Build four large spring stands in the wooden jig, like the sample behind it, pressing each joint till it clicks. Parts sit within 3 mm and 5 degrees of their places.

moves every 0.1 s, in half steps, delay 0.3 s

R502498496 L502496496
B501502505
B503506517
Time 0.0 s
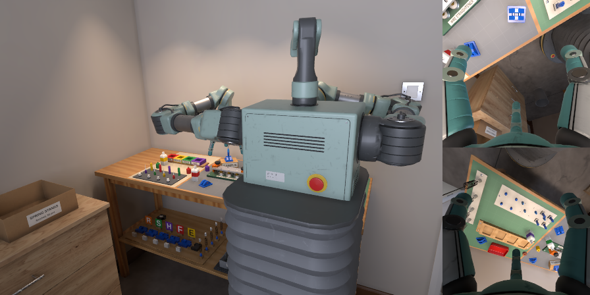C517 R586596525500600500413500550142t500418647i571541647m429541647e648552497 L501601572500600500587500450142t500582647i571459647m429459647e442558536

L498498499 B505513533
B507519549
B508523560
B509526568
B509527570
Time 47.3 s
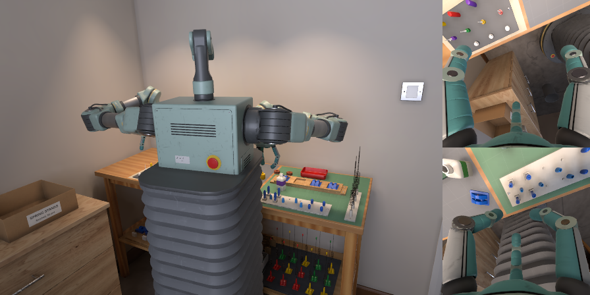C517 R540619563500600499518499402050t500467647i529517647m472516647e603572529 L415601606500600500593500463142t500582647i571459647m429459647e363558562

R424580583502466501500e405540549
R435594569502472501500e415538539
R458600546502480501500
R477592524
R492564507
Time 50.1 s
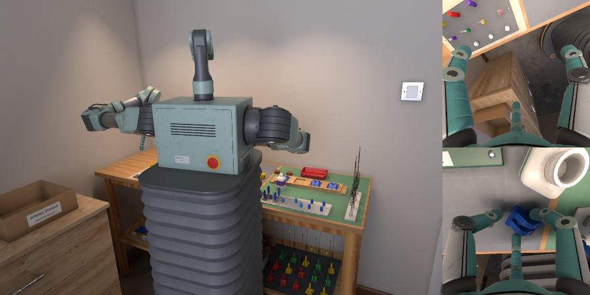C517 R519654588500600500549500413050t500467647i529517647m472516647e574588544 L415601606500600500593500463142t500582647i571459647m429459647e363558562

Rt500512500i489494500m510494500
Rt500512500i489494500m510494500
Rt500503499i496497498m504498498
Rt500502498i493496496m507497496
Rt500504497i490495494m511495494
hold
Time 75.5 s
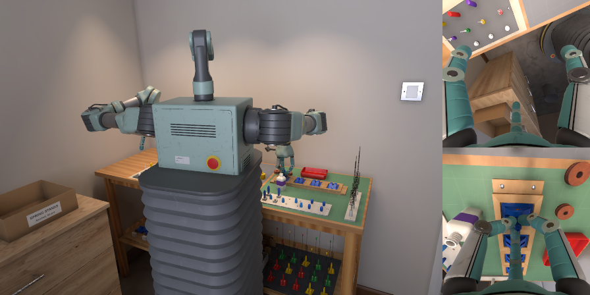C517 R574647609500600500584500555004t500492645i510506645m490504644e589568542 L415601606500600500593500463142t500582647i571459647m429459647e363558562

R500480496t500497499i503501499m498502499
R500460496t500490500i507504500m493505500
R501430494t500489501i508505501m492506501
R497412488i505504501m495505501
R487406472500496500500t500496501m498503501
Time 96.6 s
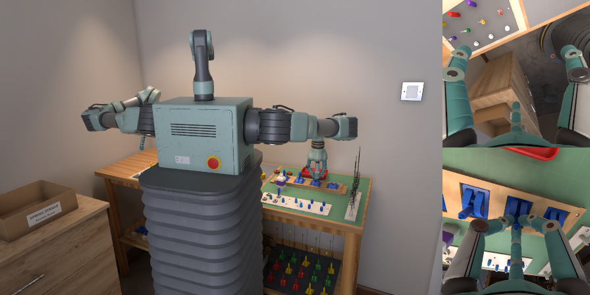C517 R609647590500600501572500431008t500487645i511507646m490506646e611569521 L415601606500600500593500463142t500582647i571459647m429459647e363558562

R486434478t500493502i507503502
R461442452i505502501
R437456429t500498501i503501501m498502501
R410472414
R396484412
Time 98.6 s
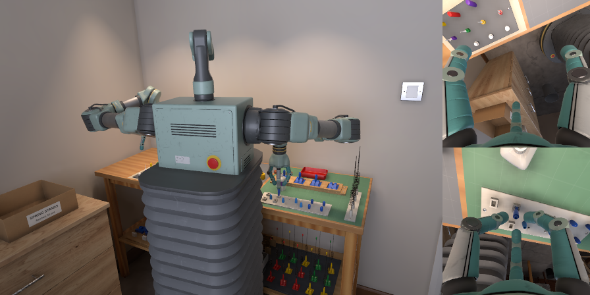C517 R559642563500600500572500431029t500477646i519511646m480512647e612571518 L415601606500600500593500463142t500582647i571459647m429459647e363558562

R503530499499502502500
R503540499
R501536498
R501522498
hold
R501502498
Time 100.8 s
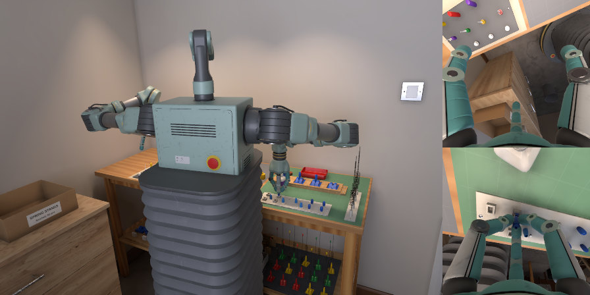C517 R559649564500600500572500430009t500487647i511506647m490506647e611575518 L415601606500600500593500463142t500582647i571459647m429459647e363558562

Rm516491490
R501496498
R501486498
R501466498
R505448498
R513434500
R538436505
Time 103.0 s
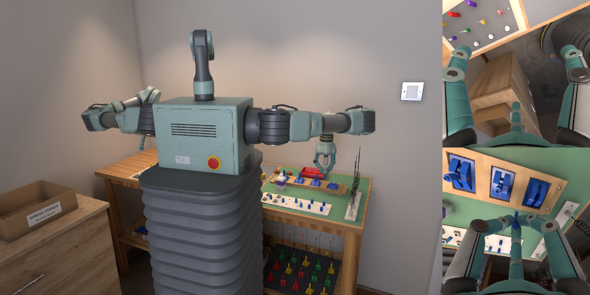C517 R617635578500600500572500430006t500488645i510505645m491505646e619561509 L415601606500600500593500463142t500582647i571459647m429459647e363558562

hold
hold
hold
Rt500514492i482490488m519489486
R500502496500496500500t500521488i475486481m526485479
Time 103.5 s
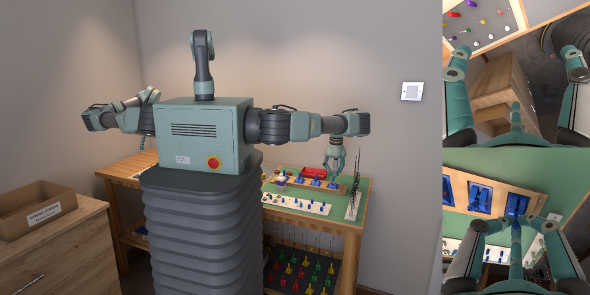C517 R627640580500600500572500430006t500488645i510505645m491505646e617564512 L415601606500600500593500463142t500582647i571459647m429459647e363558562

R503506495500492500500t500521486i474485479m527484477
R503512495500492500500t500521486
R500512496i473485479m527484478
R499514497
R499512497
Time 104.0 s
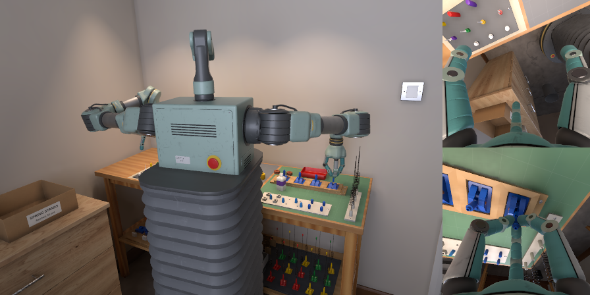C517 R627641580500600500573500431005t500488645i510505645m492505645e617564512 L415601606500600500593500463142t500582647i571459647m429459647e363558562

R499512497
R499512497
R499512497
R501514498
R501514498
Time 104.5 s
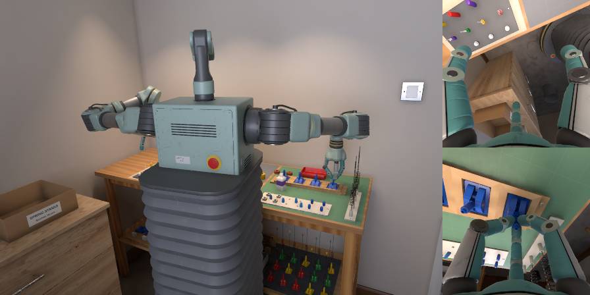C517 R627644580500600500574500433005t500489644i510505645m492505645e617566512 L415601606500600500593500463142t500582647i571459647m429459647e363558562

R502514496
R500514496
R501518494
R501522494
R503526493t500520489
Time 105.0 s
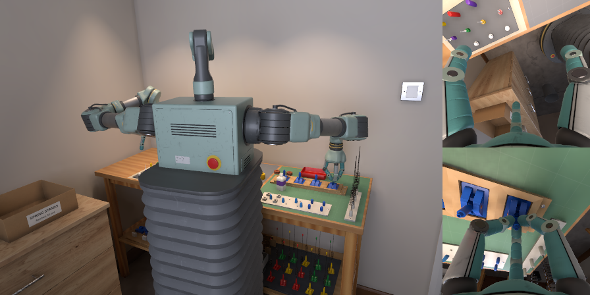C517 R627646580500600500574500433005t500489644i509506645m492505645e616567513 L415601606500600500593500463142t500582647i571459647m429459647e363558562

R503528493
R503500499500500500500
R502500496
hold
Rt500521487
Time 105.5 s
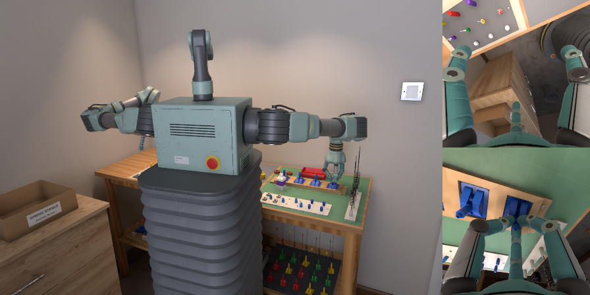C517 R627647580500600501574500433005t500489645i509505645m492505645e616568513 L415601606500600500593500463142t500582647i571459647m429459647e363558562

hold
hold
R500502496t500519488i476486481m525486480
R502500496t500509496i488493493m512493493
Rt500499500i499500500m500500501
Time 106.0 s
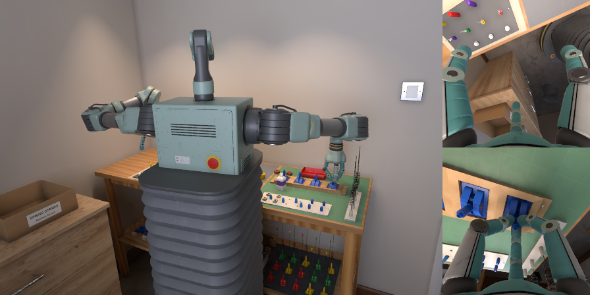C517 R627647580500600501574500433005t500488645i509505645m492504645e616568513 L415601606500600500593500463142t500582647i571459647m429459647e363558562

R502496496t500498500i501501500m499501500
R500482496t500497500i502501500m498501500
R498466495t500497500i503502500m497502499
R489452490500502500500t500494500i506503500m493504500
R474448481500504500500t500494501i506503501
R444462464500512500500t500496501i505503501m495503501
R415478446499520502500m497502501
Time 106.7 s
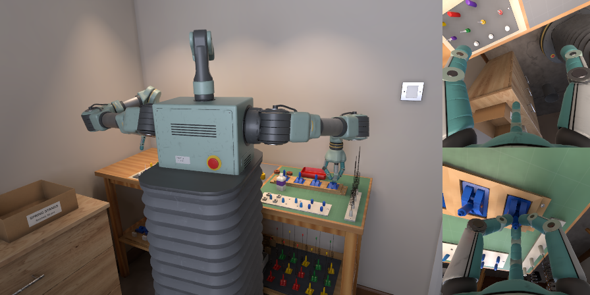C517 R627645580500600500574500433011t500485646i512507646m489506646e617566512 L415601607500600500593500463142t500582647i571459647m429459647e363558562

R393496432499524502500
R385504426499526502500
R381510424500528500500
R379512424500528500500
R378514425500528500500
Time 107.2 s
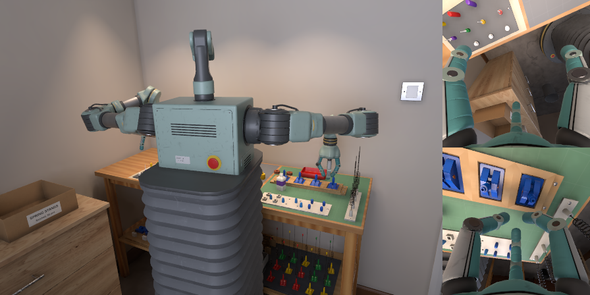C517 R618638574500600500569500428025t500479647i518510646m483510646e621562504 L415601606500600500593500463142t500582647i571459647m429459647e363558562

R380516426499528502500
R384522428499528502500
R393526432499526502500
R419534447499520502500
R446540465
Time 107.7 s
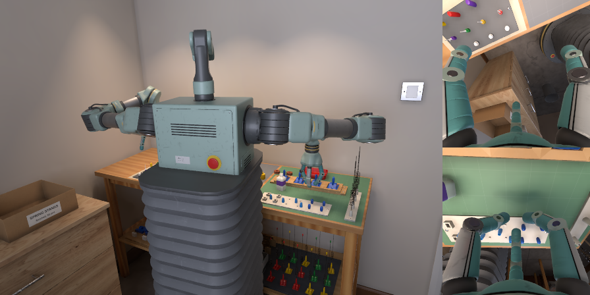C517 R591641558501600500553500415025t500479647i518510646m482510647e623566498 L415601606500600500593500463142t500582647i571459647m429459647e363558562

R474532481500506500500
hold
hold
hold
hold
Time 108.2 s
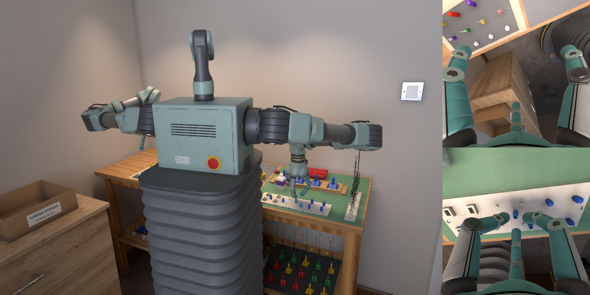C517 R575648549500600500542500409025t500479647i518510646m482510647e622573498 L415601606500600500593500463142t500582647i571459647m429459647e363558562

R503510499
R504522502
R504530502
R503528499499502502500
hold
hold
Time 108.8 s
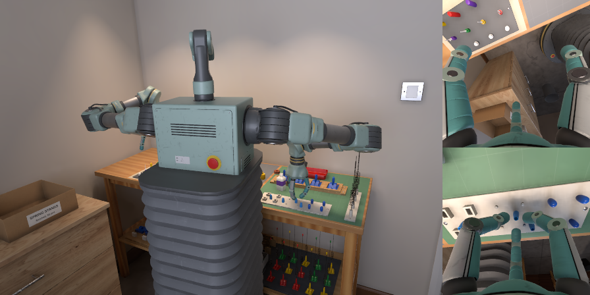C517 R575651549500600500541500409025t500479647i518510646m482510647e621574498 L415601606500600500593500463142t500582647i571459647m429459647e363558562

R499500497
hold
hold
Rt500505500i496498500m504498500
hold
Rt500505500i496498500m505497500
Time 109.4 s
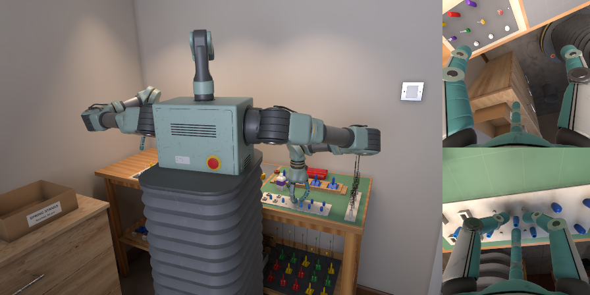C517 R575654549500600500540500409025t500479647i518510646m482510647e621576498 L415601606500600500593500463142t500582647i571459647m429459647e363558562

Rt500505500i496498500m505497500
Rt500505500i496498500m505497500
Rt500505500i496498500m505497500
Rt500501499i499499499m502499499
Rt500505498i494496497m507496496
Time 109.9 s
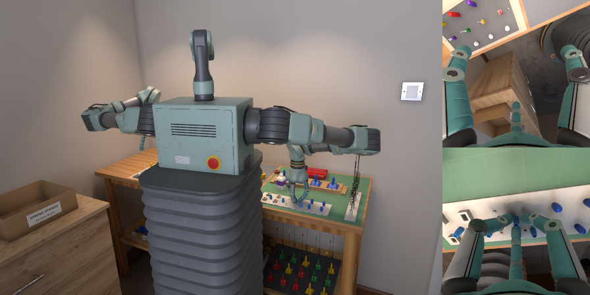C517 R575654549500600500540500409013t500486647i513508647m487507647e621576499 L415601606500600500593500463142t500582647i571459647m429459647e363558562

Rt500510495i487493493m513493492
Rt500514493i483490489m517490489
hold
Rt500512493i484491490
hold
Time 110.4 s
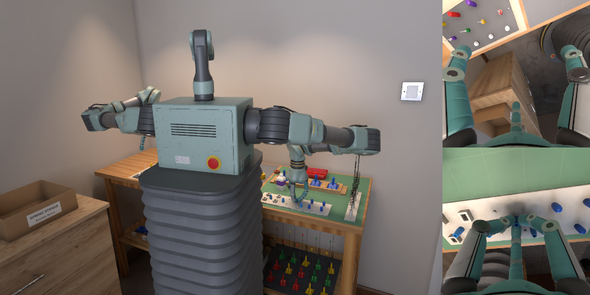C517 R575654549500600500540500409006t500489646i510506646m491505646e621576499 L415601606500600500593500463142t500582647i571459647m429459647e363558562

hold
R501490498
R501478498
R506462505
R519448516502498501500
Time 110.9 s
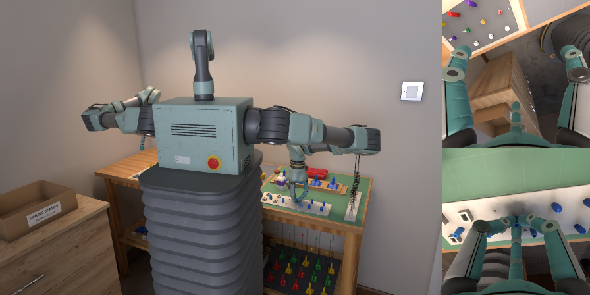C517 R575654549500600500540500409005t500490646i510506646m491505646e621576499 L415601606500600500593500463142t500582647i571459647m429459647e363558562

R534440539
R552440567500498500500
R557442594500496500500
R552446612
R541448622500496500500
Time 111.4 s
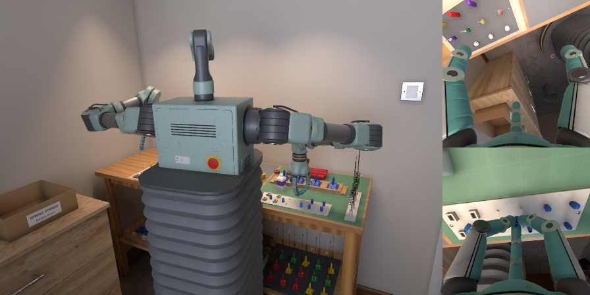C517 R579646553499600500541500409005t500490646i510506646m491505646e622572498 L415601606500600500593500463142t500582647i571459647m429459647e363558562

R525450628501496498500
R508450631501496498500
R491452629501496498500
R472456626503496499500
R455464625502496501500
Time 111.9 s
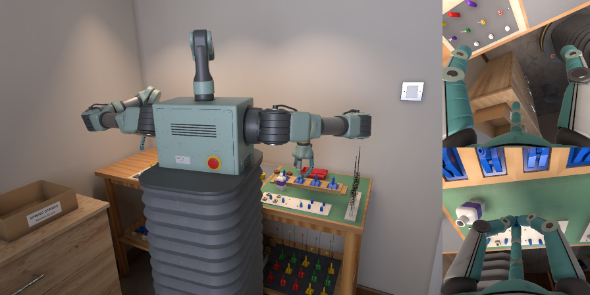C517 R588636576499600499544500410005t500490646i510506646m491505646e618565511 L415601607500600500593500463142t500582647i571459647m429459647e363558562

R443478612502496501500
R438496595
R445520567501496498500
R463544540
R481550517
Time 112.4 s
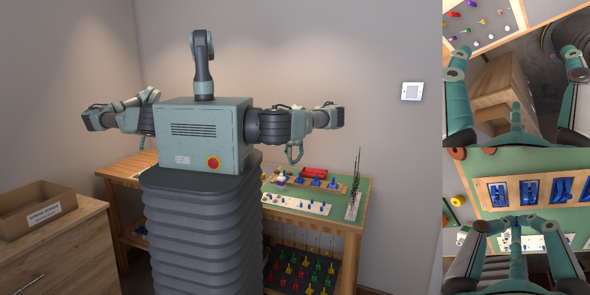C517 R580629602499600499546500411005t500490646i510506646m491505646e602561533 L415601607500600500593500463142t500582647i571459647m429459647e363558562

R494536504
hold
hold
hold
hold
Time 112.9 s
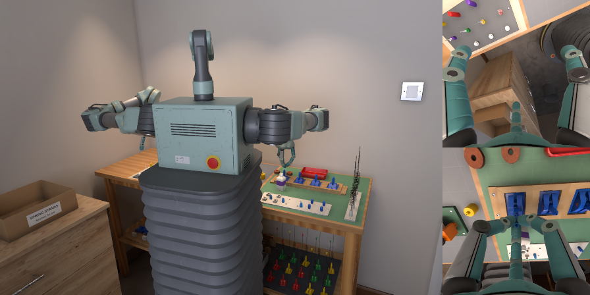C517 R574636609500600499547499412005t500490646i510506646m491505646e591565542 L415601606500600500593500463142t500582647i571459647m429459647e363558562

R499500497
R497504496
R497508496502500501500
R497510496
R499512497
R500512496
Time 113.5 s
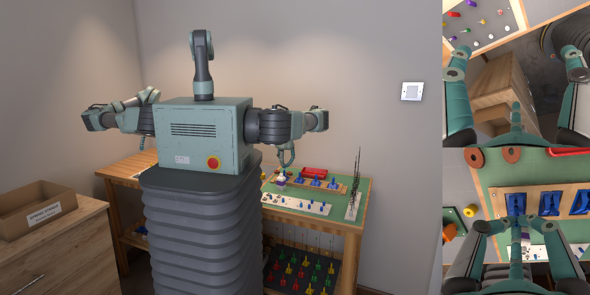C517 R574637609500600500547500412005t500490646i510506646m491505646e591565542 L415601606500600500593500463142t500582647i571459647m429459647e363558562

R500510496
R502508496
R502508496
R502510496
R502514496
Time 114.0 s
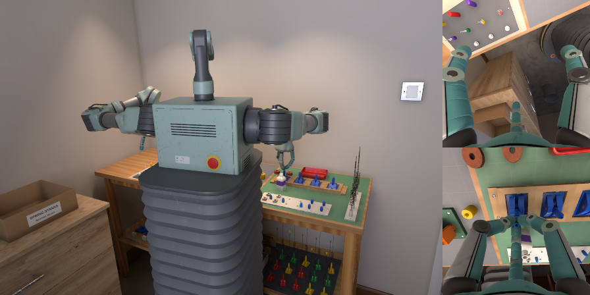C517 R574640609500600500547500412005t500490646i510506646m491505646e591567541 L415601606500600500593500463142t500582647i571459647m429459647e363558562

R503520495
R502498496
hold
hold
hold
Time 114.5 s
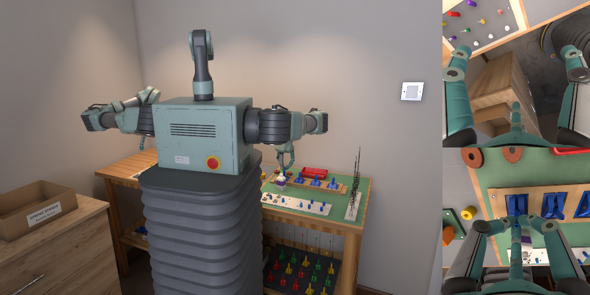C517 R574641609500600501547501412004t500490645i510506645m491505646e591568542 L415601606500600500593500463142t500582647i571459647m429459647e363558562

hold
hold
R500498496t500506497i492495496m508495496
Rt500501500i499500500m501500500
R501496498t500499500i501501500m499501500
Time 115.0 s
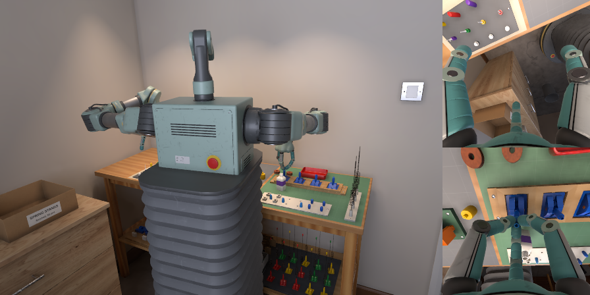C517 R574640609500600500547500412004t500490645i510506645m491505646e591567542 L415601607500600500593500463142t500582647i571459647m429459647e363558562

R501494498t500497500i502501500m498501500
R502486496t500496499i503502499m497501499
R502476496t500494500i505502500m495503500
R502468496i504502500m495503500
R502466496t500496501
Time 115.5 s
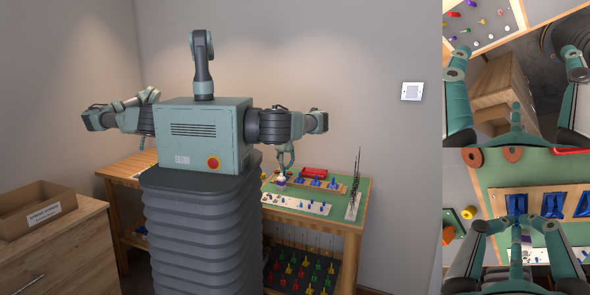C517 R574640609500600500547500412009t500488646i512507646m490506646e591567542 L415601606500600500593500463142t500582647i571459647m429459647e363558562

R502474496i501501501
hold
hold
hold
hold
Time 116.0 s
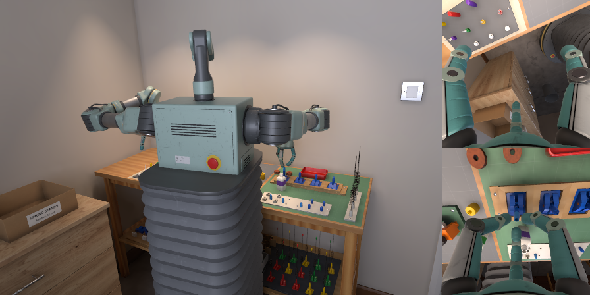C517 R574635609500600500547501412020t500482646i516509646m484509646e592564541 L415601606500600500593500463142t500582647i571459647m429459647e363558562

R500496496t500504501i495497500m503498501
hold
R501496494498502499500t500505500i495497500m504498500
Rt500506500i495497500m505497500
R502498496t500506500i495497500m505497500
R501498498500500500500t500506500i495497500m505497500
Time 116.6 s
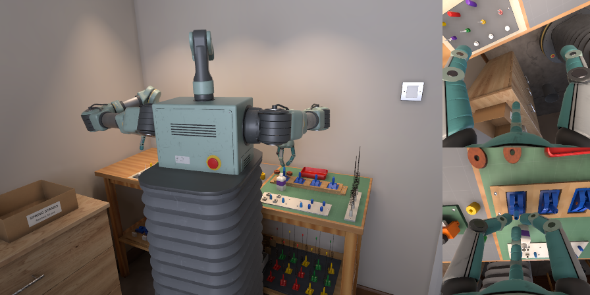C517 R574635609500600500547500412016t500484647i513508647m486508647e592564541 L415601606500600500593500463142t500582647i571459647m429459647e363558562

R501500498t500506499i495497499m505497499
R500504496t500505499i495497499m505497499
R500510496t500505498i494497497m505497497
R500510496i494496497m505497497
R502510496t500505498m506497497
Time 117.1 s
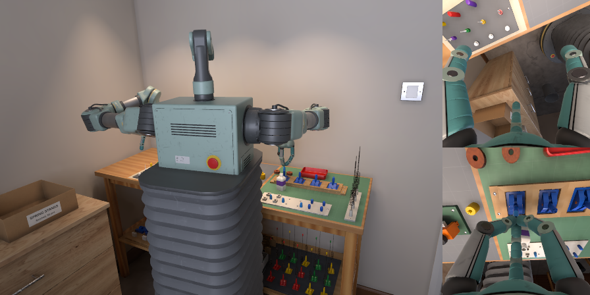C517 R574635609500600500547500412000t500492647i507504647m492504647e592564542 L415601606500600500593500463142t500582647i571459647m429459647e363558562

R502508496
R502510496
R502514496t500515492i481489487m518489488
R503518495t500529478i465479465m535480466
R503522495t500533472i461477456m539477457
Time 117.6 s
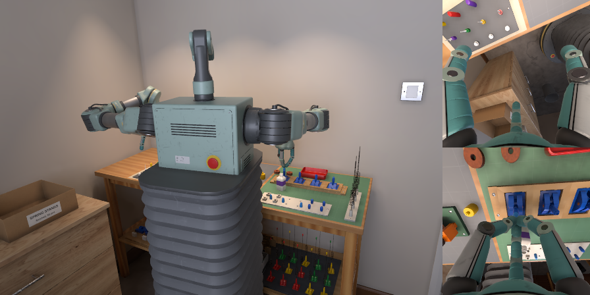C517 R574637609500600500547500412000t500493647i506504647m493504647e591565542 L415601606500600500593500463142t500582647i571459647m429459647e363558562

R503526493t500533473i461477456
R503528493t500533473i461476456m538477457
R503534493t500533472i461476454m539477456
R503538493t500533471i460476453m539476454
R504542491t500534471i460475452
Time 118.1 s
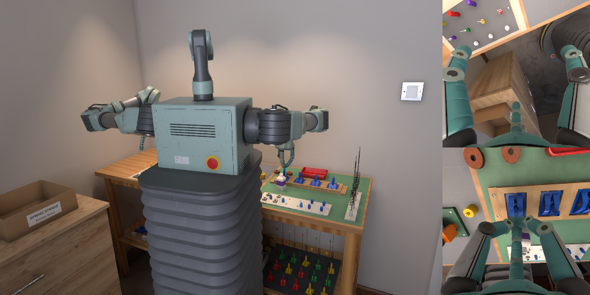C517 R574637609500600501547500412000t500496646i505504646m495504646e591566542 L415601606500600500593500463142t500582647i571459647m429459647e363558562

R503500499500500500500t500534470i459475451m540476452
R501500498t500535469i459475449m540476451
Rt500536468i459475448m541475450
Ri458474447m541475449
R501502494500500500500t500536466i458474445m541475447
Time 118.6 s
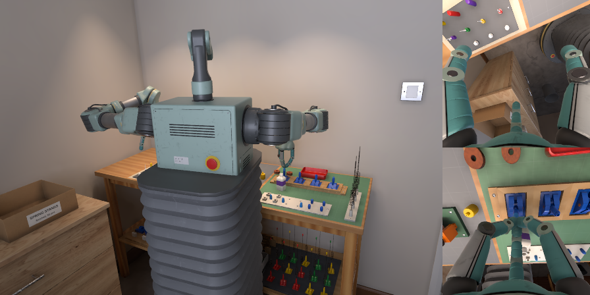C517 R574637609500600501547501412000t500496646i505504646m495504646e591566542 L415601606500600500593500463142t500582647i571459647m429459647e363558563

Rt500537466i458474444m542475446
R500500496
R500500496498500499500t500527478i466479463m533480464
Rt500504494i490493489m510493490
R500498496t500485501i511505500m489505500
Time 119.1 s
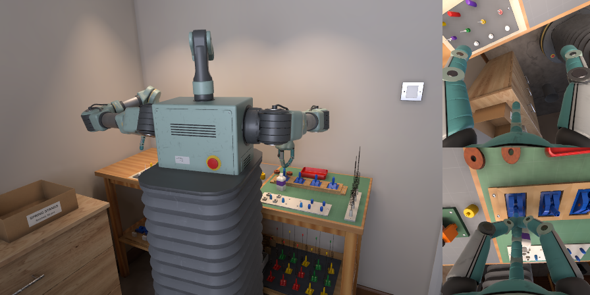C517 R574637609500600501547501412000t500496646i505504646m495504646e592565541 L415601606500600500593500463142t500582647i571459647m429459647e363558562

R500494496t500484501i513507501m487507501
R500478496t500487502
R500460496
R495444491
R488438479
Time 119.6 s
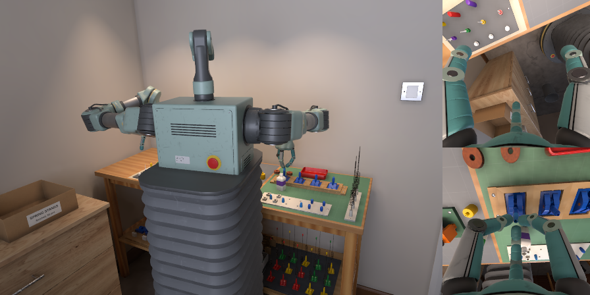C517 R574637609500600500547499412010t500485645i511506645m489506645e591565542 L415601607500600500593500463142t500582647i571459647m429459647e363558562

R473448451
R458464422
R449482395
R448496379
R454506371499500502500
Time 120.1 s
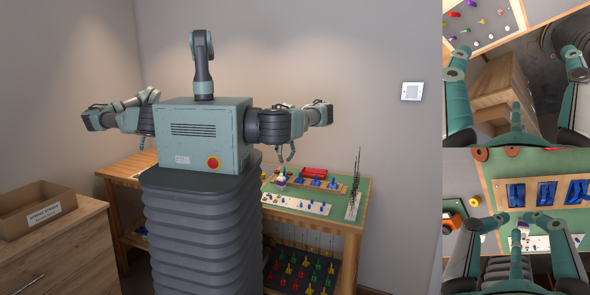C517 R571627605501600500547500412026t500479646i518511647m482510646e595559540 L415601607500600500593500463142t500582647i571459647m429459647e363558562

R461512365
R473516364
R480520363e547532436
R490528364e543534434
R499538370
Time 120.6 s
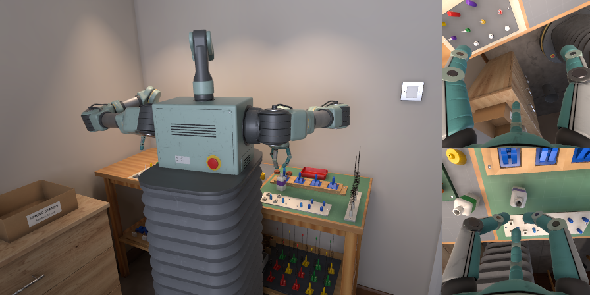C517 R562628581500600500547500412026t500479646i518511647m482510646e606559529 L415601606500600500593500463142t500582647i571459647m429459647e363558562

R506560387
R510578411
R507586444
R506582470
R502558487
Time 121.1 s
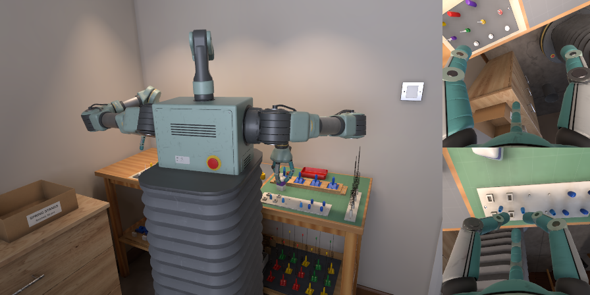C517 R560636556500600500547500412026t500479646i518511647m482510646e615566515 L415601606500600500593500463142t500582647i571459647m429459647e363558562

hold
hold
hold
hold
R504510500
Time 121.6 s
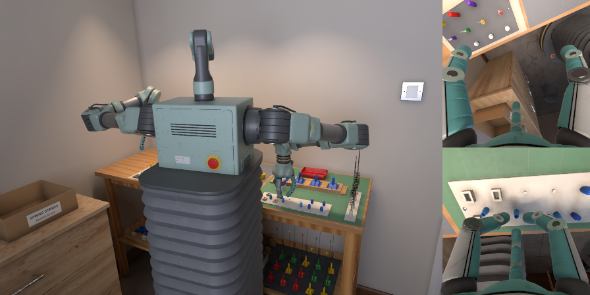C517 R561649551500600500547500412026t500479646i518511647m482510646e616575510 L415601607500600500593500463142t500582647i571459647m429459647e363558562

R506524501500498500500
R506530501
R504528500
R503518499
hold
hold
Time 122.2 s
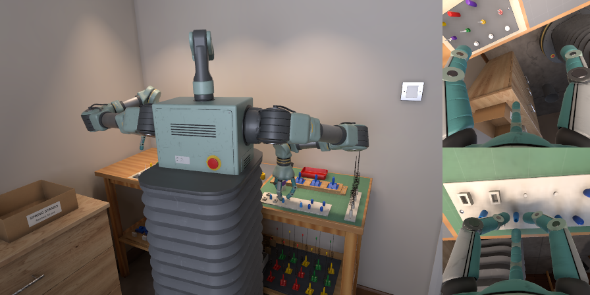C517 R561651551500600499547500412026t500479646i518511647m482510646e616576510 L415601606500600500593500463142t500582647i571459647m429459647e363558562

hold
hold
Rt500504500i496497500m504498500
hold
Rt500504500i495497500m504498500
Rt500504500i495497500m504498500
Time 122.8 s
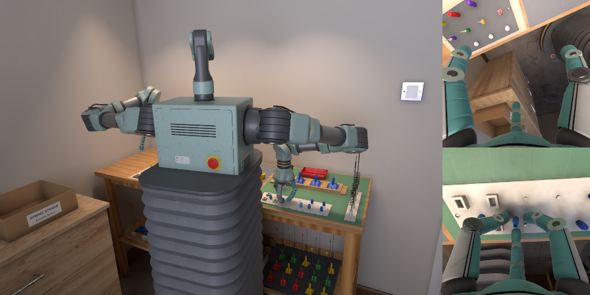C517 R562654551500600500547500412025t500479646i518511647m482510646e615578510 L415601606500600500593500463142t500582647i571459647m429459647e363558562

Rt500504500i495497500m504498500
Rt500504500i496497500m504498500
Rt500504500m504497500
Rt500503499i495497497m504497498
Rt500508496i488494493m510494494
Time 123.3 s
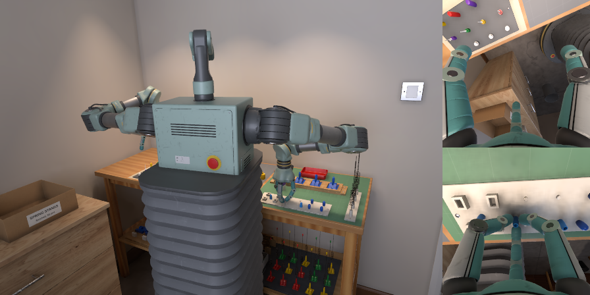C517 R562654551500600499547500412011t500486646i511506647m487507647e615578510 L415601606500600500593500463142t500582647i571459647m429459647e363558562

Rt500512493i482490488m516491489
Rt500513493m516491489
Ri485491490
Rt500508496i490495494m510494494
R499496497
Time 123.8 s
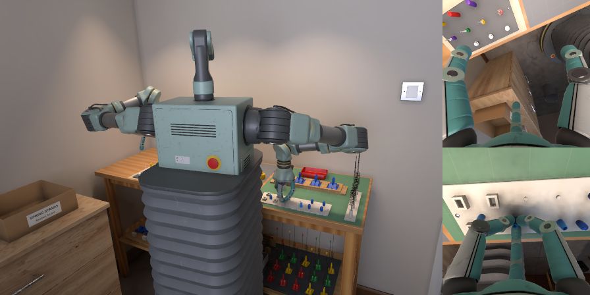C517 R562654551500600499547500412005t500489646i508504646m490506646e615578510 L415601606500600500593500463142t500582647i571459647m429459647e363558562

R499488497
R501476498
R506460501
R514440507
R535430524
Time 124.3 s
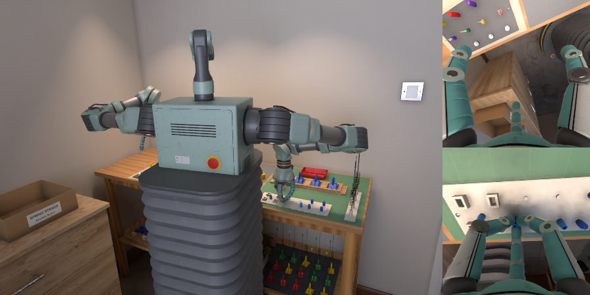C517 R561654551500600499547499412005t500489646i508504646m490506646e615578510 L415601606500600500593500463142t500582647i571459647m429459647e363558562

R562432546
R583440572
R592448589
R588454603
R582458611
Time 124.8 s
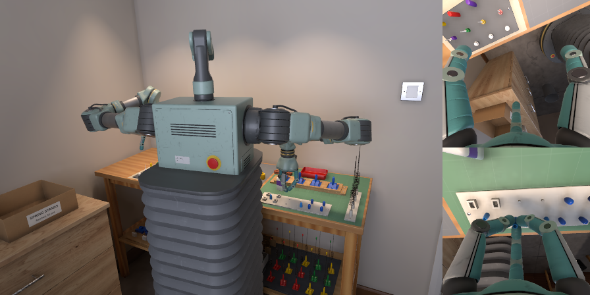C517 R568642556500600500547500412005t500489646i508504646m490506646e618570509 L415601606500600500593500463142t500582647i571459647m429459647e363558562

R572462617
R563466622503500499500
R551474623m511493494
R541484618t500509495m512492493
R527502595t500510495i488493493m513491492
